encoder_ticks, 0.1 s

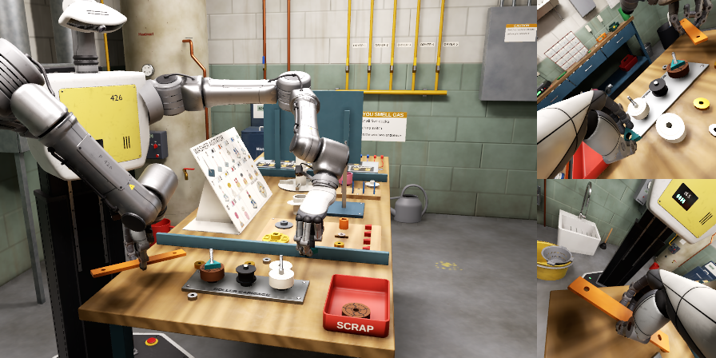R joints 101 37 -128 100 -31 55 48, 425 -79 854, 0 0 -100, -98 20 0, 23, tips 15 30 134, 26 69 135, 7 70 135, -11 47 60. L joints 76 64 -88 95 114 -37 -37, 672 236 866, 1 0 -100, -34 94 0, 19, tips 16 -33 134, 25 -69 135, 7 -68 135, -11 -46 61. Torso joints 693. Base. Camera 1366 -557 1324, -70 67 -26, 69 72 -1
3196,2474,587,3185,1696,2677,2594,23,15,30,134,26,69,135,7,70,135,-11,47,60,2912,2772,1050,3132,3345,1623,1621,19,16,-33,134,25,-69,135,7,-68,135,-11,-46,61,693,0,0,2048

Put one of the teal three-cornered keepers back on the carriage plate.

3196,2474,587,3185,1696,2677,2594,8,13,50,128,25,59,132,6,62,132,-11,46,61,2931,2731,1088,3122,3365,1558,1582,5,17,-42,132,24,-63,134,7,-64,134,-11,-45,61,693,0,0,2048
